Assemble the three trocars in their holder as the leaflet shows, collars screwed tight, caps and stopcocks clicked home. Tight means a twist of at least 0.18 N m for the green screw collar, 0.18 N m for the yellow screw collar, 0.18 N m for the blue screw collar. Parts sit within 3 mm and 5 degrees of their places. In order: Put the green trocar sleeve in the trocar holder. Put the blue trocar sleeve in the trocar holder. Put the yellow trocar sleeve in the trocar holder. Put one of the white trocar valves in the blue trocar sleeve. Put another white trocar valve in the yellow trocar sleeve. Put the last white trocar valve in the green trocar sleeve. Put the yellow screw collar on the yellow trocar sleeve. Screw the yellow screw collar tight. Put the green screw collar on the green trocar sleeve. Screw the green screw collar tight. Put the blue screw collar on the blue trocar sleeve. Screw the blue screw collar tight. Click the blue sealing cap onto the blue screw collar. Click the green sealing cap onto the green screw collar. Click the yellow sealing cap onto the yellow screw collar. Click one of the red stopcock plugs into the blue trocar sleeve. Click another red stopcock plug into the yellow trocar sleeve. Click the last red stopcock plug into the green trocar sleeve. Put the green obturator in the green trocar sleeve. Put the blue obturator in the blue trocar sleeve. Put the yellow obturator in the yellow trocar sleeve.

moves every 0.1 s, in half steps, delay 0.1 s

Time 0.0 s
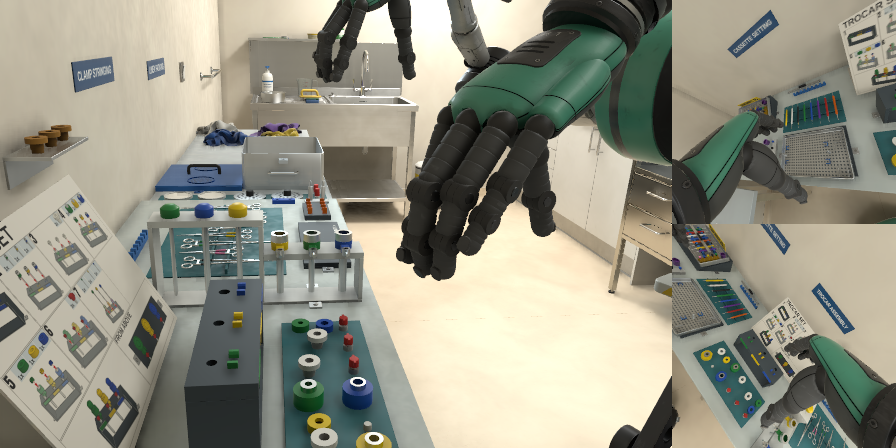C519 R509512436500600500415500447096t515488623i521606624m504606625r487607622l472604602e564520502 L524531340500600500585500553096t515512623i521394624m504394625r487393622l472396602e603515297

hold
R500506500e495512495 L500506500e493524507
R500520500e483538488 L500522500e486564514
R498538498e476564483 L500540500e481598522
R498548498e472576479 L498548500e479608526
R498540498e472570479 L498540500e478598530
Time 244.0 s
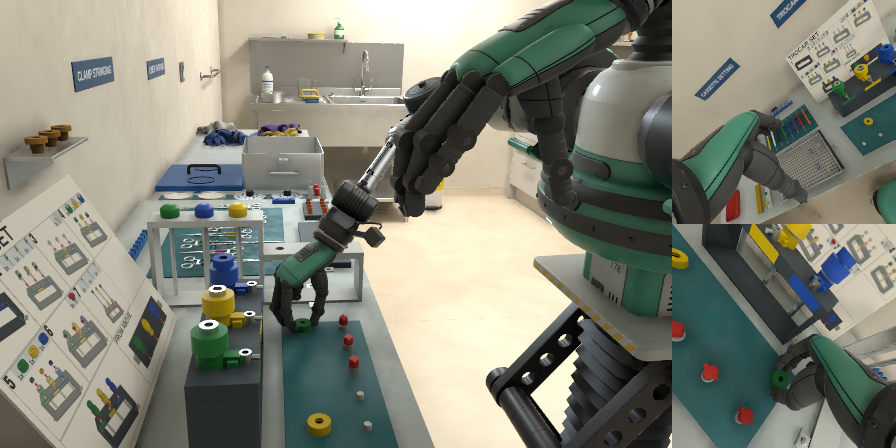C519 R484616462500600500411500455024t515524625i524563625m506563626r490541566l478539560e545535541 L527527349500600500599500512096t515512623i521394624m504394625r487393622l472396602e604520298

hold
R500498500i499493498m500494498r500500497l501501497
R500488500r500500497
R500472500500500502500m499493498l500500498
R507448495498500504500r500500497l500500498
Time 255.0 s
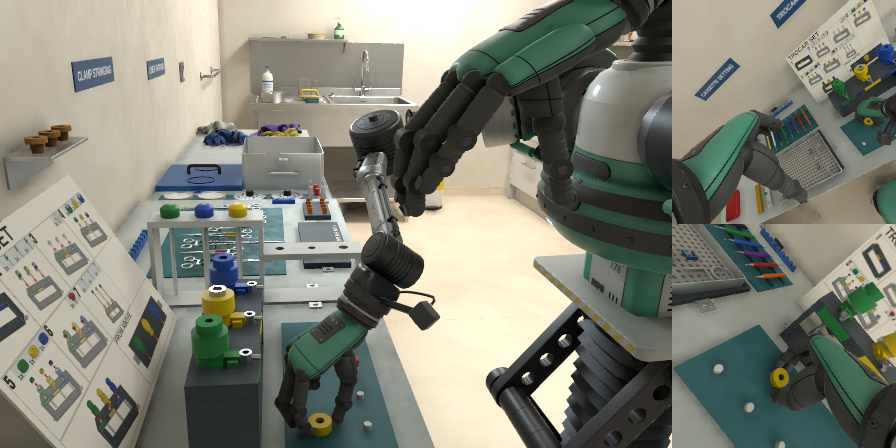C519 R495616399500600499411499454029t515523625i524565626m506568626r490540566l479539559e517546493 L527527349500600500599500512096t515512623i521394624m504394625r487393622l472396602e603520298

Rt500507500i500493500m500495500
Rt500502499i499499499m500494500
Rt501507498i499496498m500498499
Rt501513497i499494498m500498498r500500499l500500499
Rt502518496i499492498m500496497r500500497l501500497
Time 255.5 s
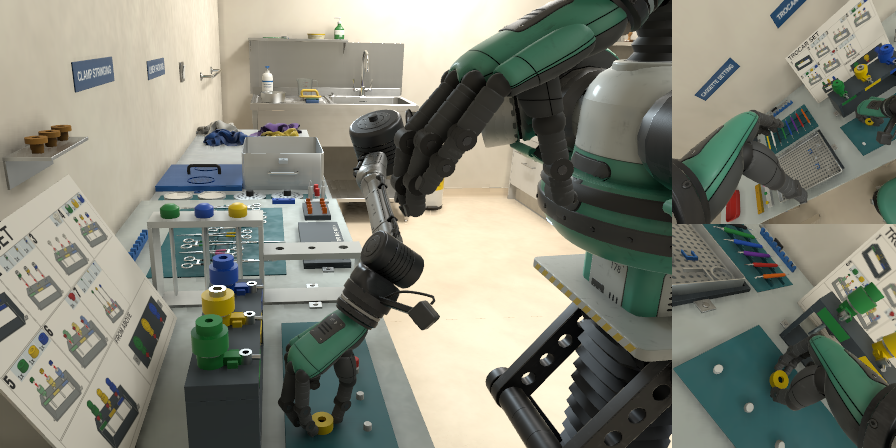C519 R495616399500600499411499455024t515523625i524561626m506562626r490540566l479539559e517546493 L527527349500600500599500512096t515512623i521394624m504394625r487393622l472396602e603520298

Rt502518496i499492498m500495498
R500500500t502516496r500500497l501501497
R500490500m499494498r500500497l501500498
R498472500t502514497l500500498e496480502
R494436503i498491497r500500497l500500498e493460509
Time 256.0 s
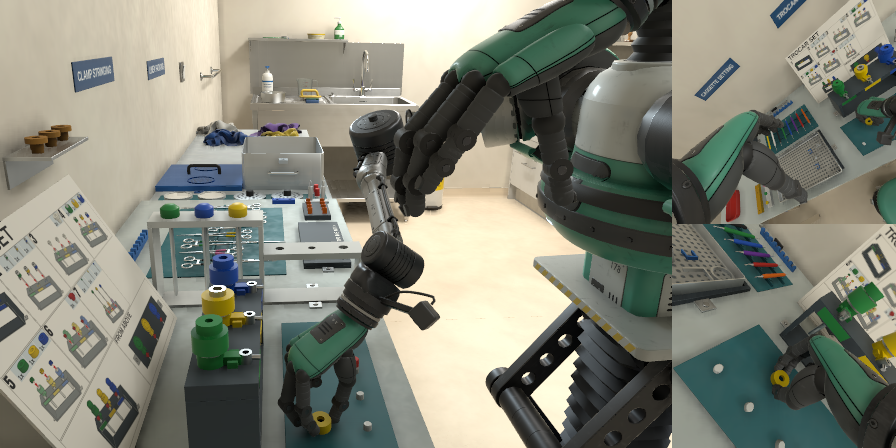C519 R495616399500600499411499455018t514528624i525559626m507562625r490540562l479540555e517546493 L527527349500600500599500512096t515512623i521394624m504394625r487393622l472396602e603520298

R487404509e492448517
R472388517497502506500r500501497l500501498e495444528
R457388525495502511500
R439396535491506521500
R429408542489508529500r500501498l500501499
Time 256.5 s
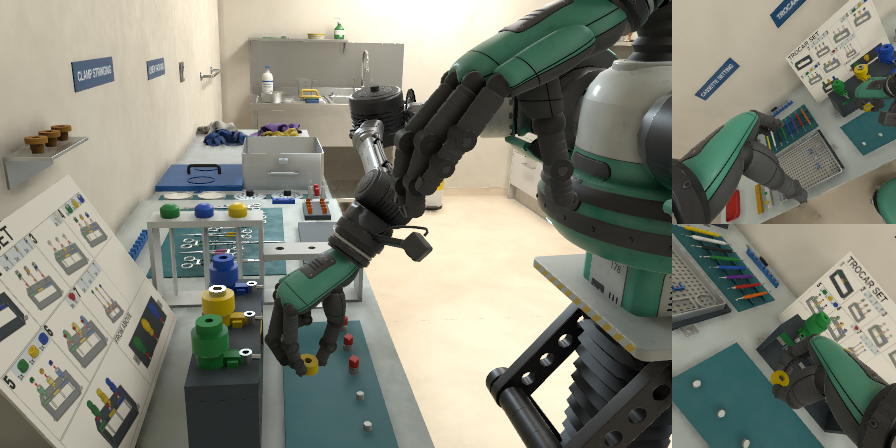C519 R489593402495600497411495455017t514528624i525559626m506561625r490541558l479540553e515534499 L527527349500600500599500512096t515512623i521394624m504394625r487393622l472396602e604520298

R420420547486508533500
R418428549486508533500e520478555
R424442545489508529500t503512497r499501499l500501499
R435456539491506523500
R457488523
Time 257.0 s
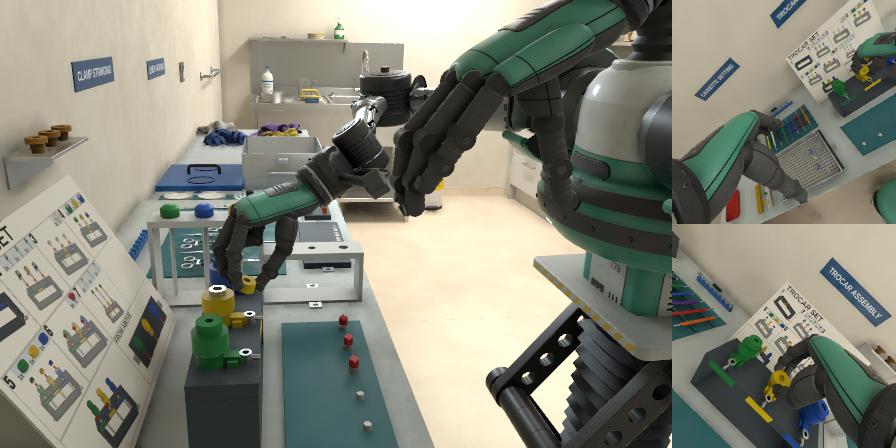C519 R469573413469594487413467464017t514528624i525559626m506561625r490542556l478541551e519528512 L527527349500600500599500512096t515512623i521394624m504394625r487393622l472396602e604520298

R478512512
R496518502
R500508500500500502500
hold
hold
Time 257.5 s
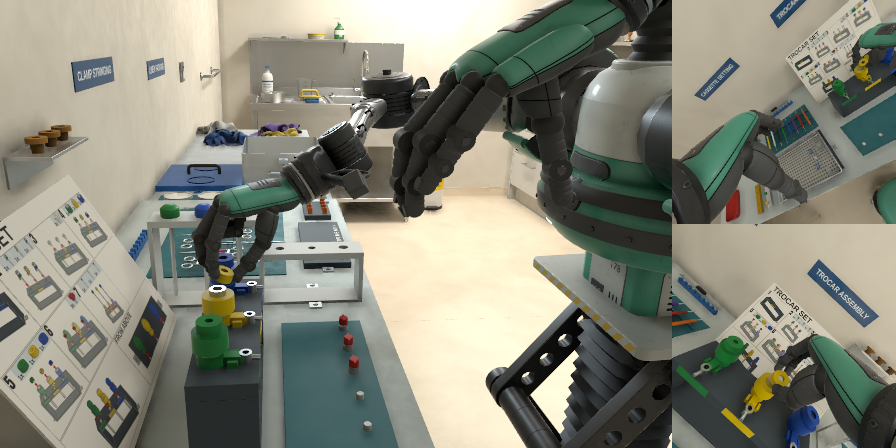C519 R463573416464592486414462465018t515528625i525559626m506561625r489543556l478542551e521529514 L527527349500600500599500512096t515512623i521394624m504394625r487393622l472396602e604520298

R500506498500498500500
R498510496502496500500
R497514496
R498510498t502516496m500496498r500501500
R496508498500500496500
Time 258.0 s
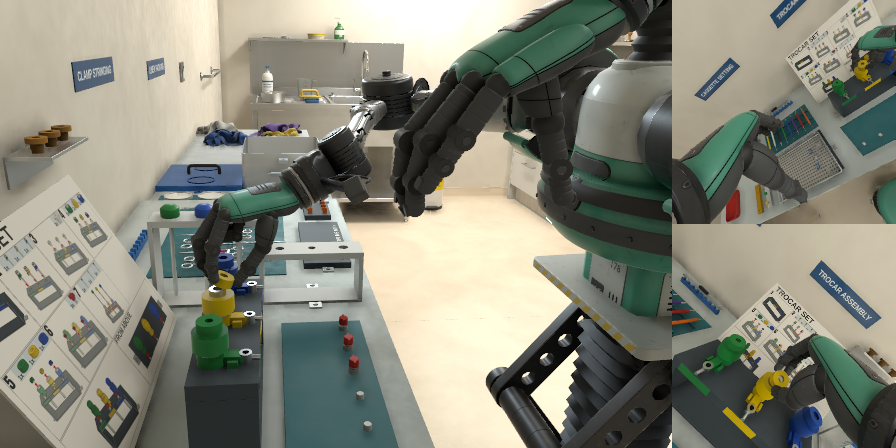C519 R462575415464592486415461464020t515525625i525559626m506562625r489543556l478542551e520530514 L527527349500600500599500512096t515512623i521394624m504394625r487393622l472396602e604520298

R490504497503500490500
R486502496508500481500
R488502497514500469500
R489502495514500463500e484468464
R491504495514500465500
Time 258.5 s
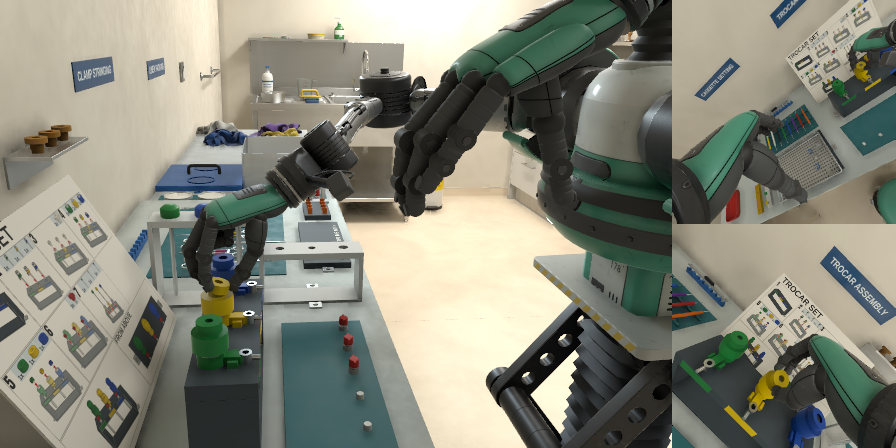C519 R461576415476597491411475462021t514526625i525560626m506563625r490543556l478542551e519528510 L527527349500600500599500512096t515512623i521394624m504394625r487393622l472396602e604520298

R494504497511500471500
R498504500509500479500
R500504500505500489500
hold
hold
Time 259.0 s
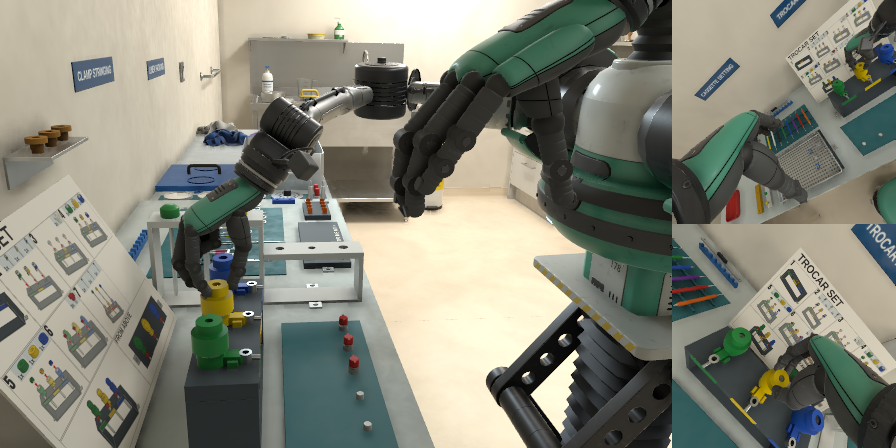C519 R460577414498600500408498461021t514526625i525560626m506563625r490543556l478542551e516524503 L527527349500600500599500512096t515512623i521394624m504394625r487393622l472396602e604520298

Rt503512497i498493497m500495498
Rt501504499i499498499m500498499
Rt500499500i500501500m500501500
Rt500499500i500501500
Rt500498500i500502500m500502500
Rt500498500i500502500m500503500
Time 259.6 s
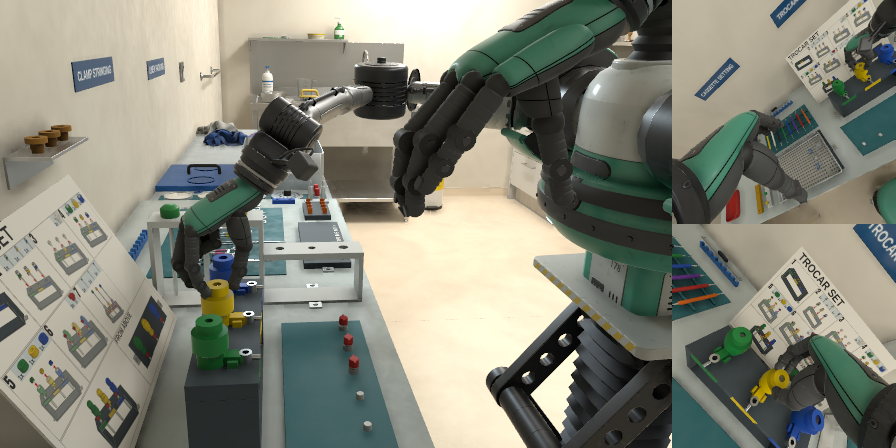C519 R460577414499600500408499461024t514524625i525562626m506564625r490543556l478542551e516524503 L527527349500600500599500512096t515512623i521394624m504394625r487393622l472396602e604520298

Rt500495500i500507500m500506500r500499501l500499501
Rt501492500i499514500m500512500r500500503
Rm500509500r500499505l500499504
Rt501497499r501497505l501498506
Ri500502499r500498506
